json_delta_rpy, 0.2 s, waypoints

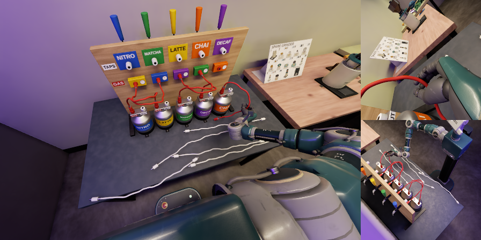R 462 -522 173, 94 -32 -14, -34 -92 -19, 3, tips 15 38 125, 24 56 126, 6 56 125, -10 41 66, -21 39 59. Base. Head -16 56. Camera 120 -25 719, 54 -15 -83, -28 -96 0

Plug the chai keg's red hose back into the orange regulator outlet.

{"arm": {"position": {"x": -2.8, "y": -20.8, "z": 7.0}, "rotation": {"roll": 0.1, "pitch": 0.0, "yaw": 0.0}, "thumb": {"thumb_x": 0.0, "thumb_y": -0.5, "thumb_z": 0.3}, "index": {"index_x": 0.0, "index_y": 0.2, "index_z": -0.1}, "middle": {"middle_x": 0.0, "middle_y": 0.9, "middle_z": 0.9}, "ring": {"ring_x": -1.0, "ring_y": -0.6, "ring_z": 0.4}, "little": {"little_x": 0.0, "little_y": 0.0, "little_z": 1.0}}, "base": {"forward": -0.2, "left": 0.0, "turn_left": 0.0}}
